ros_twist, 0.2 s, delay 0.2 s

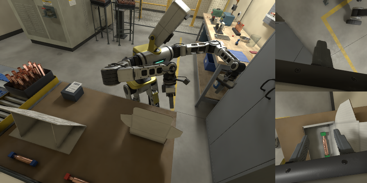R 416 -152 1082, 43 -1 -90, 64 -70 31, 55. L 474 283 1010, -2 -19 -98, -99 11 0, 0. Base. Camera 681 -608 1630, -56 44 -70, 55 83 7

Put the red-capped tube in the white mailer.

right_twist: {linear: {x: 0.095, y: -0.202, z: 0.146}, angular: {x: 0.00, y: 0.00, z: 0.00}}
right_gripper: {position: 0.055}
left_twist: {linear: {x: 0.000, y: 0.000, z: 0.000}, angular: {x: 0.00, y: 0.00, z: 0.00}}
left_gripper: {position: 0.000}
cmd_vel: {linear: {x: 0.000, y: 0.000}, angular: {z: 0.00}}
